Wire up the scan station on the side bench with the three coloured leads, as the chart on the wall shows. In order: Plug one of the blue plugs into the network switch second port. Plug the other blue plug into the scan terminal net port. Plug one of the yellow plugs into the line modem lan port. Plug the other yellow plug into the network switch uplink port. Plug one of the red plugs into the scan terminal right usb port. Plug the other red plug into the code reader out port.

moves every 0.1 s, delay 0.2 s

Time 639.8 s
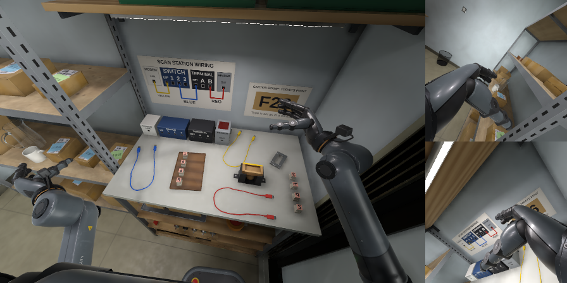C548 R554582354412515545544491589096t517487622i529606624m506607625r482607621e594616228 L368609323472527592596503528096t517513622i529394623m506393625r482393621e439617206 E506548

hold
Lm500502500
Lm500519499r501511502
Lm500544486r504542495
Li500501500m500555464r505563468
Lm500541458r504551450
Lm500518470r501523457
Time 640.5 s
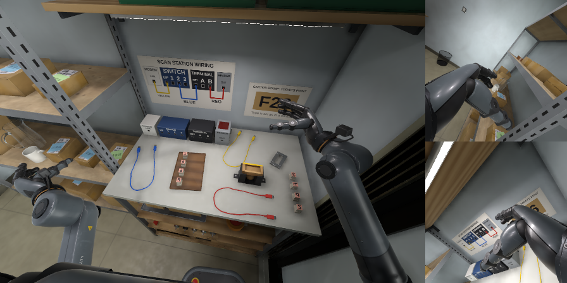C548 R554582354412515545544491589096t517487622i529606624m506607625r482607621e594616228 L368609323472527592596503528080t517513622i529395624m506439609r486438613e439617206 E506548

hold
Lm500501494r500501493
Li500501501m500500495r500499495
R504497498499501499500 Lt500494502i499511502
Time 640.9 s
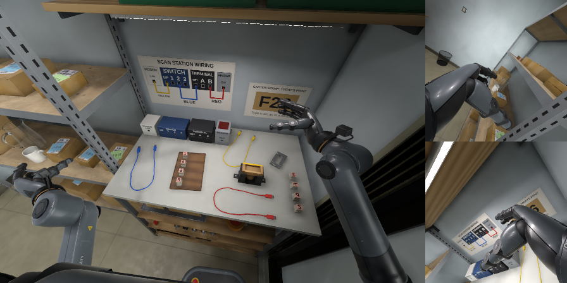C548 R554582354412515545544491589096t517487622i529606624m506607625r482607621e594616228 L368609323472527592596503529071t517513622i529395624m506456579r487461571e439617206 E506548

R510494496499502497500 Lt500489502i498516500
R511500489495501497500 Lt500488501i499513498
R506513481489500499500 Lt500489499i499510492
R497527476485499501500 Lt500490494i499511486
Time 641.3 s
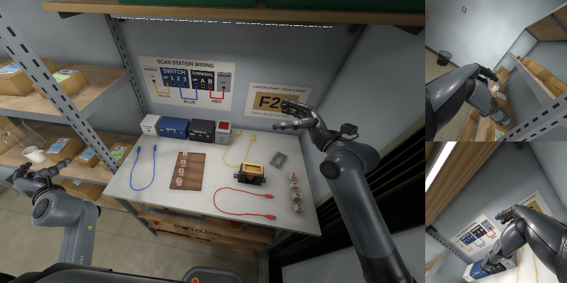C548 R557581352413518546545491589096t517487622i529606623m506607625r482607621e595615228 L368609323472527592596503528056t517505624i528409625m506456575r487460567e439617206 E506548

R489537476484497503500 Lt500488487i499511487
R484541476484496505500 Lt500488485i499510492
R483541475485497506500 Lt500490490i499510498
R483540474485497506500 Lt500490496i499505500
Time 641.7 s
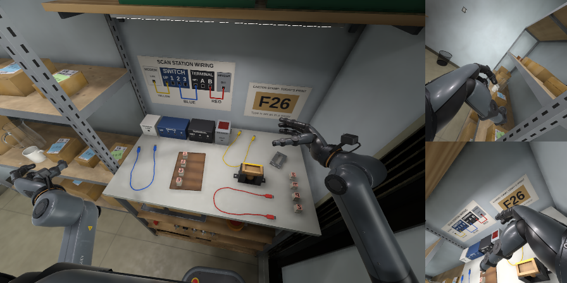C548 R555594342411525539543512589096t517487622i529606623m506607625r482607621e596613219 L368609323472527592596503529033t517489615i527423610m506456575r487460567e439617207 E506548

R482540472485497506500 Lt500494500i500501500
R482538470485498507500 Lt500496499i499506498m500500499r500500499
R482538468485498507500 Lt500501499i500502499m500499500r500500499
R483537467485498507500 Lt500498499i500501500m500500501r500500501
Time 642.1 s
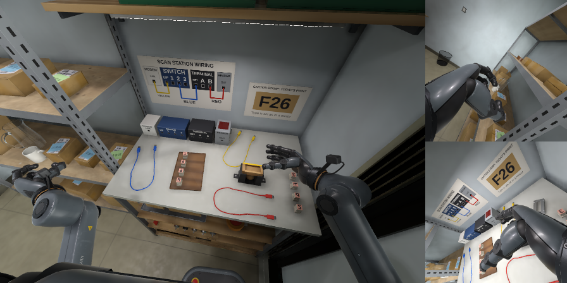C548 R546614328407524529537540584096t517487622i529606623m506607625r482607621e592612204 L368609323472527592596503529018t517478608i526431609m506456575r487460567e439617207 E506548

R483535466485499508500 Lt500498499i500502500m500501500r500500501
R484534464485499508500 Lt501492498i500508497m500500497r500500498
R484533462485500508500 Lt500499500i500500501m500500499r500500499
R486532460485501507500 Li501496501m500500501r500500501
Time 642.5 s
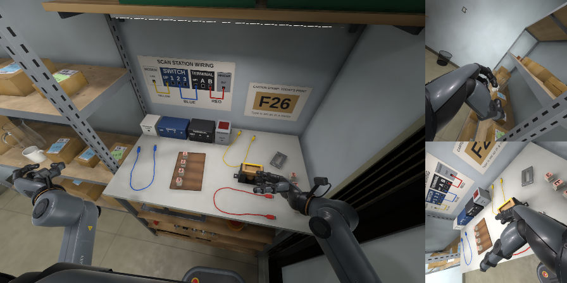C548 R538629312404518523529562573096t517487622i529606623m506607625r482607621e588609192 L368609323472527592596503529012t518475607i526436608m506457574r487460566e439617206 E506548

R489530460485502507500 Lm500500502r500500501
R494530459485503506500
R499530458486504504500
R506529458486505502500
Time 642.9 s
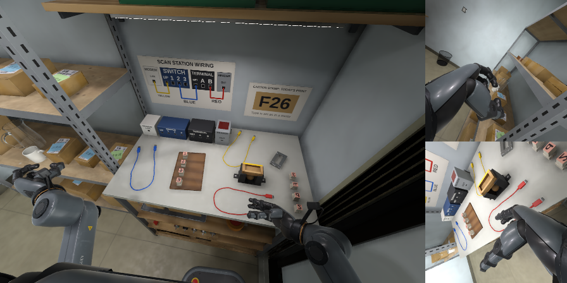C548 R534641297404513523524578558096t517487622i529606623m506607625r482607621e584604183 L368609323472527592596503529015t517476607i526432609m506456575r487460567e439617207 E506548

R514528459487506500500
R521526463489506497500
R526523468491505495500
R524517475493504495500
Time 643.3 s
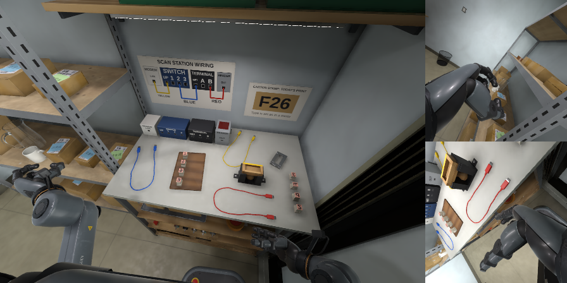C548 R538653279405516528527588539096t517487622i529606623m506607625r482607621e581593171 L368609323472527592596503528015t517476607i526432609m506456575r487460566e439617207 E506548

R518511483495503496500
R510506491
R503503497
hold
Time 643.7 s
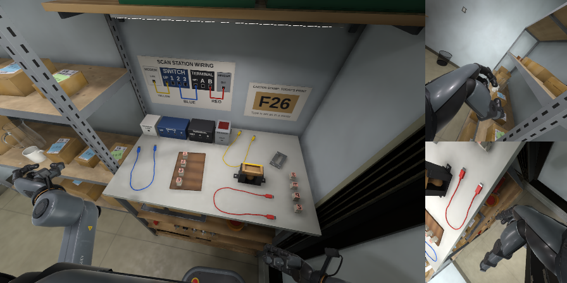C548 R547660269409525532535589529096t517487622i529606623m506607625r482607621e580586166 L368609323472527592596503528015t517476607i526432609m506456575r487460566e439617207 E506548

hold
R500499500
B500500494
B500500480
B500500461
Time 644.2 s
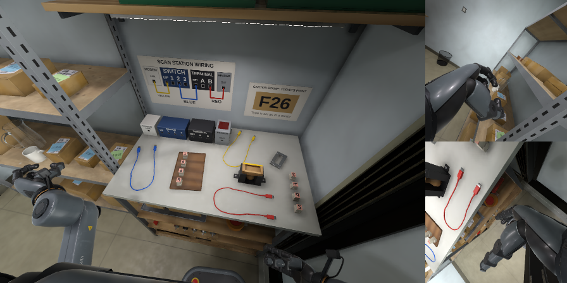C548 R548661269409525531535589529096t517487622i529606623m506607625r482607621e580585165 L368609323472527592596503529015t517476607i526432609m506456575r487460566e439617207 E506548

R501500500 L501500501 B500500446
B500500440
L501500501 B500500443
B500500454
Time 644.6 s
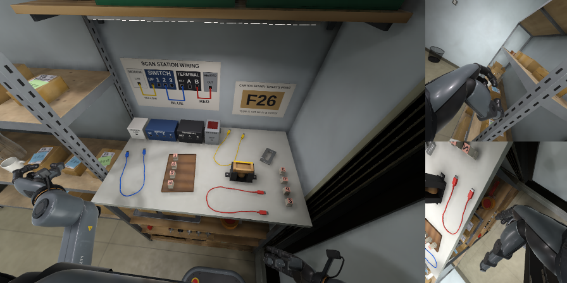C548 R548661269408525531535589529096t517487622i529606623m506607625r482607621e580585165 L369609323472527592596503528015t517476607i526432609m506456575r487460566e439617207 E506548

B500500470
L499500499
R499500500 L499500498
hold
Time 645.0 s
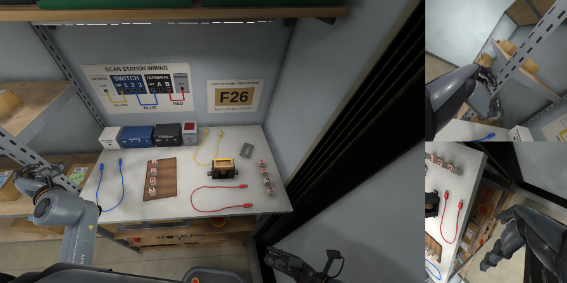C548 R548661269408525531535589529096t517487622i529606623m506607625r482607621e580585165 L369609323472527592596503529015t517476607i526432609m506456575r487460566e439617207 E506548

hold
hold
hold
hold
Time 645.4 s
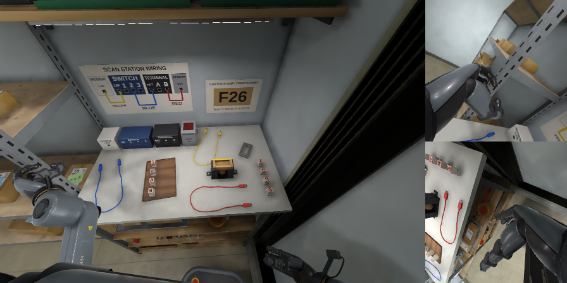C548 R548661269409525531535589529096t517487622i529606623m506607625r482607621e580585165 L369609323472527592596503529015t517476607i526432609m506456575r487460566e439617207 E506548

L501503503498499499500e495500502
L502507506495497498500e489501506
L504512510492495496500e482503512
L505517514489493495500e478504519
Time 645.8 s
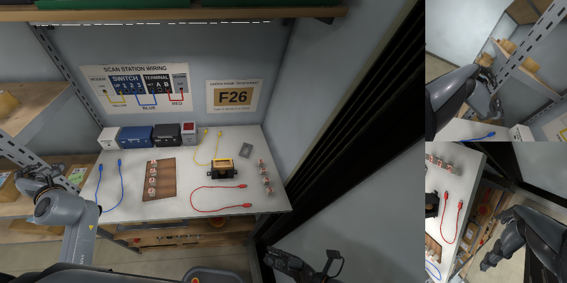C548 R548661269408525531535589529096t517487622i529606623m506607625r482607621e580585166 L369611324470530590595503530015t517476607i526432609m506456575r487460566e437617208 E506548

L506519516486492494500e479505527
L507522518485491493500e488508535
L508527522486490494500e499512543
L509532526487489494500e506512549
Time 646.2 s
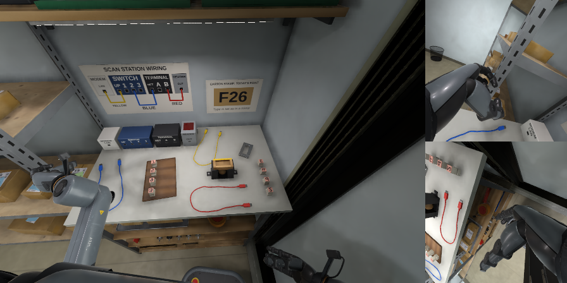C548 R548661269409525531535589529096t517487622i529606623m506607625r482607621e580585165 L371618329464547581592502540015t517476607i526432609m506456575r487460566e430619215 E506548

L510537530489490493500e503508549
L510539531491492492500e501503546
L509539530491495489500e504501543
L509537529491497487500
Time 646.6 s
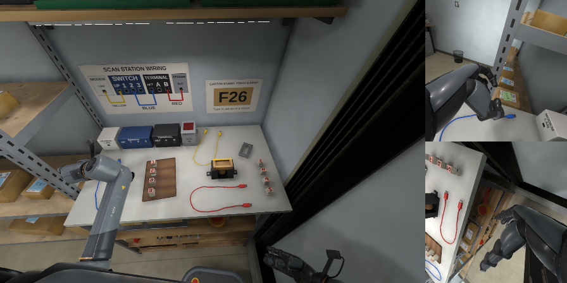C548 R547661269409525531535589529096t517487622i529606623m506607625r482607621e580585165 L374634340458564565585502553015t517476607i526432609m506456575r487460566e430623234 E506548

L508531525490498487500
L507525520488497488500
L506521517486497489500
L505519516486497489500
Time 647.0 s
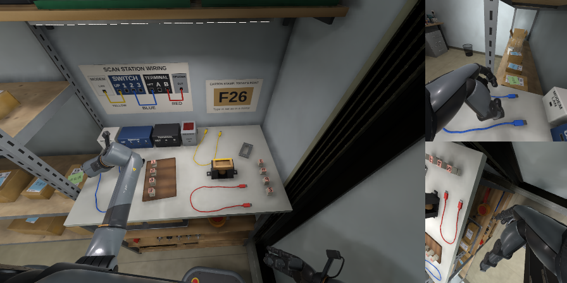C548 R548661269409525531535589529096t517487622i529606623m506607625r482607621e580585165 L378651353469581550581495559015t517476607i526432609m506456575r487460566e433622257 E506548

L504520514487497490500
L503523511489498492500
L502521506493499495500
L501517502
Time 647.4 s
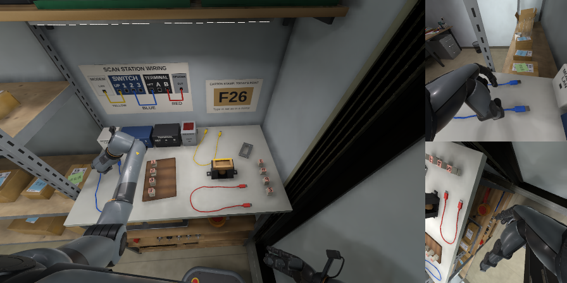C548 R548661269409525531535589529096t517487622i529606623m506607625r482607621e580585165 L380661358480593532577495563015t517476607i526432609m506456575r487460566e434617272 E506548

L500510500
hold
hold
hold
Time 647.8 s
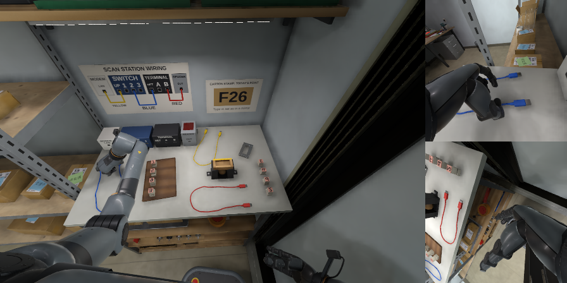C548 R548661269409525531535589529096t517487622i529606623m506607625r482607621e580585165 L381666359481594530577495564015t517476607i526432609m506456575r487460566e434616275 E506548

hold
L499503505498500499500
L499508511497501498500
L498513517496501498500
L498516521494502498500
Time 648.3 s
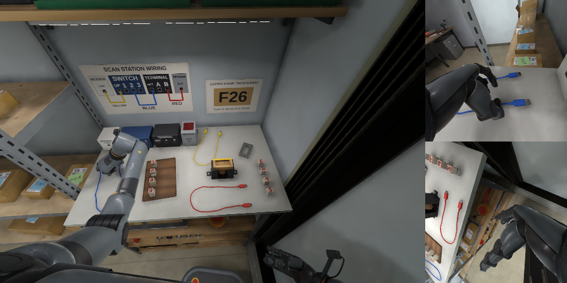C548 R548661269408525531535589529096t517487622i529606623m506607625r482607621e580585165 L380666360482594529577495564015t517476607i526432609m506456575r487460566e434615276 E506548

L498515519495502498500
L499513513497501499500
L499510507
L500508503
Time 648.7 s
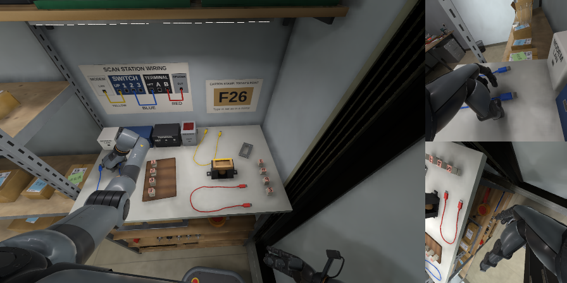C548 R548661269409525531535589529096t517487622i529606623m506607625r482607621e580585165 L379674367486597521578498562015t517476607i526432609m506456575r487460566e434604292 E506548

L499508501500500499500
L499507502
L500504502500500500500
Lt500500501
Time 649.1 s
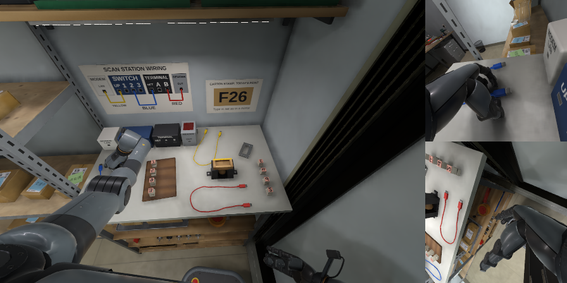C548 R548661269408525531535589529096t517487622i529606623m506607625r482607621e580585166 L379677369486597520578498562015t517476607i526432609m506456575r487460566e434599297 E506548

Li500500501
L500504499
hold
L500503499t500501502
L500502499t500498501i500502500
L500502499t500496501i499505500
